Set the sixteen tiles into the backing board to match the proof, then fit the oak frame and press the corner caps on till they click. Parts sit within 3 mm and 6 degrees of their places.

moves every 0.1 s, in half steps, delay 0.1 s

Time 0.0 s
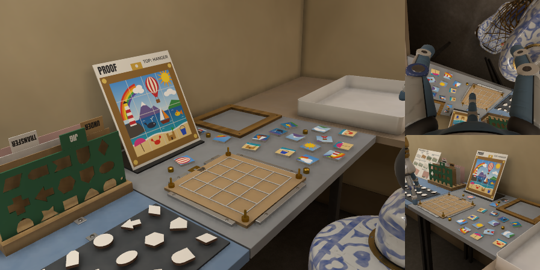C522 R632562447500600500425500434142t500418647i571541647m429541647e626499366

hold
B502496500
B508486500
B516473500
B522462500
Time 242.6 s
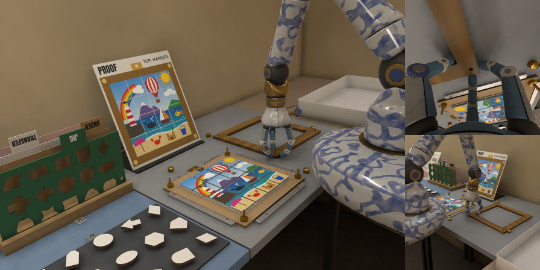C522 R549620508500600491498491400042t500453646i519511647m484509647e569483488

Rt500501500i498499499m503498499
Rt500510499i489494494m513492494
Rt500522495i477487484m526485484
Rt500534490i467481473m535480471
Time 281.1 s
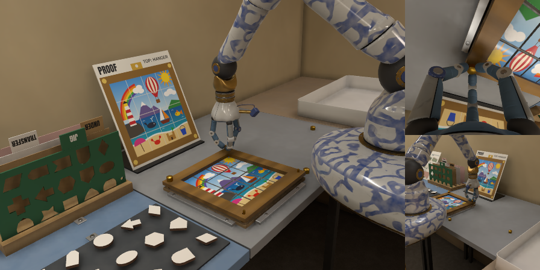C522 R511613511500600500425500434015t500483646i513507645m487507645e549490472

Rt500497500i502501500m498501500
Rt500496500i504502500m497502500
Rm496502500
Ri505503501m495503501
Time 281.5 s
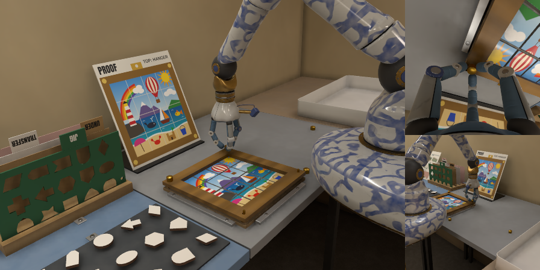C522 R511613511500600500425500434021t500479646i515509645m485509645e549490472

Rt500498501
R502494501i503502501m497502501
R502490501m498501501
R500490500t500499500
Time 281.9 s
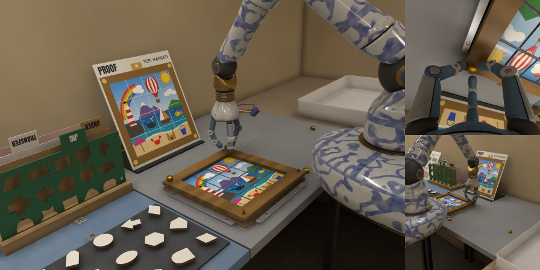C522 R511612511500600500425500434029t500477646i519511646m481511646e549490472

R500492500i501501500
R500494500
hold
R500500500m499500500
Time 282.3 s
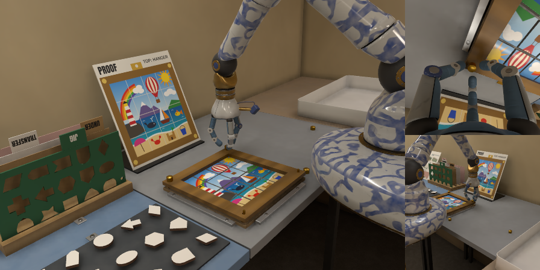C522 R511611511500600500425500434031t500476646i520512646m480512647e550489472

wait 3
Rt500504500i496498500m504498500
hold
Rt500504500i496498500m504498500
Rt500504500i496498500m505498500
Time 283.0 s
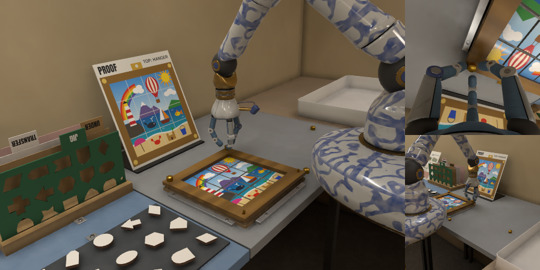C522 R511611511500600500425500434025t500480646i518511646m482510647e550489472

Rt500504500i496498500m504498500
Rt500504500i496497500m504498500
Rt500504500i496497500m504497500
Rt500504500i496497500m504497500
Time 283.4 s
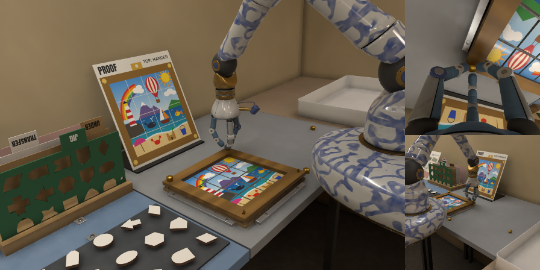C522 R511611511500600500425500434015t500484646i514508646m486508647e550489472

Rt500504500i496498500m505497500
Rt500504500i496498500m505497500
Rt500500501i496498500m501500499
Rt500503498i495497497m506497496
